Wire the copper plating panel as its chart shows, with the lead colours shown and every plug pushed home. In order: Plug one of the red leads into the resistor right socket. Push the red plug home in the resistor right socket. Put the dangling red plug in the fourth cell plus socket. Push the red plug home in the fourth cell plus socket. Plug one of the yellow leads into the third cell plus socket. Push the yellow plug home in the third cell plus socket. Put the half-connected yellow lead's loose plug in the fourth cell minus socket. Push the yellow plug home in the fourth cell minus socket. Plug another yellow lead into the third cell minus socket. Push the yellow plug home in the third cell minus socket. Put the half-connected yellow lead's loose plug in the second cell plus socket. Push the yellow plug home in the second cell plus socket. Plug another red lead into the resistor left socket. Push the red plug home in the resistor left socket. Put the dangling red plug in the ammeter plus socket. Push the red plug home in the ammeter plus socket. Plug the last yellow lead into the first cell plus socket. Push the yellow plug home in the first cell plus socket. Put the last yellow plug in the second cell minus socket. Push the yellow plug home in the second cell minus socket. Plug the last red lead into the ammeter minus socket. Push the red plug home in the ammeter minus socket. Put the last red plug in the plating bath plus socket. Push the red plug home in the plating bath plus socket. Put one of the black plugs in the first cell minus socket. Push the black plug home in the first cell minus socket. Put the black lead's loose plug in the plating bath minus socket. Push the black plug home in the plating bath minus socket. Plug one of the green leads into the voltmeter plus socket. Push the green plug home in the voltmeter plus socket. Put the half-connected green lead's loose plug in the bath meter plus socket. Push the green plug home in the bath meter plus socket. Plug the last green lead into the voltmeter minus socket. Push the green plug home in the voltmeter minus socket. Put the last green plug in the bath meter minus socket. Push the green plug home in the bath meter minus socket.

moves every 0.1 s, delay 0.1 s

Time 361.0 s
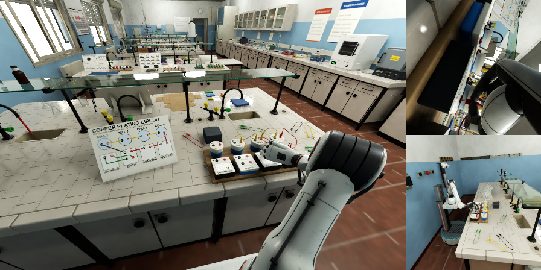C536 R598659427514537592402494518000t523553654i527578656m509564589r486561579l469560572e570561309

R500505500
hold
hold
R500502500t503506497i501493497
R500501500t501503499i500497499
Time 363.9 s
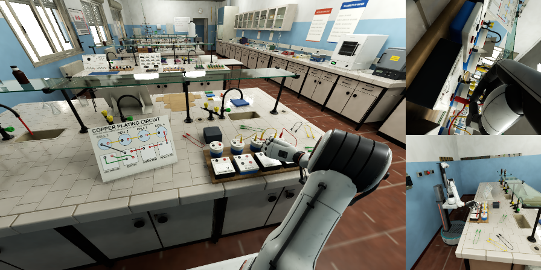C536 R598653426515536592402494518000t523557655i526575657m509561605r486557593l470555584e568559306

R499511499m500500495r500500496l501501496
R500511500m500500495r500500496l501501496
R500512500m500500496r500501496
R499514499498500500500m500500496r500501496l500501497
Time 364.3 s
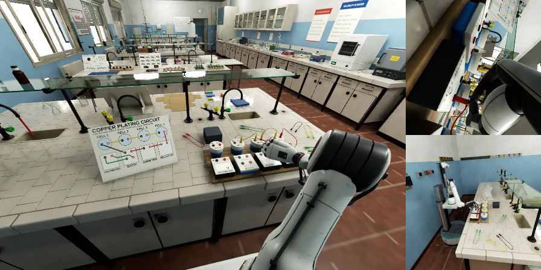C536 R598654427515536592402493518000t523558654i526575657m509561597r486557586l470557578e569559307

R499516499m500500496r500501496l500501497
R500500501500500500500m500500496r499501496l500501497
Rm500500496r499501497l500501497
R500501501m500501497r499501497
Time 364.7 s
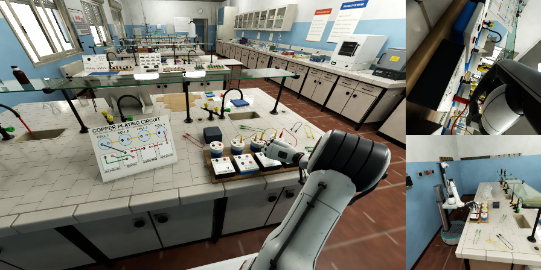C536 R598654426515537592402493518000t523558655i526575657m509561592r486558582l470558574e568559307

Rm500502498r500502498l500501498
Rm500502498
Rr500502499
R499500500
R499499500
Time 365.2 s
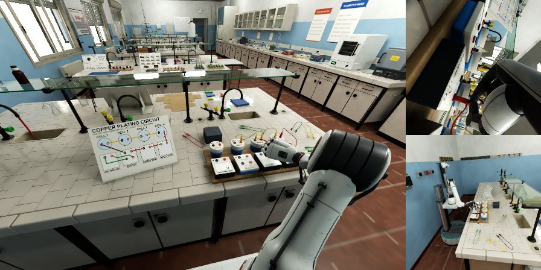C536 R598654426515536592402493518000t523558655i526575657m510564589r486561579l469559572e569559307

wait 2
Rt503509496i502491495l500500501
Rt502501498i500499498m500498504r500499502l501498503
Rt502489500i499511499m500499506r500498505l501498507
R500500499t502482502i498518499m499500510r500499509l501497510
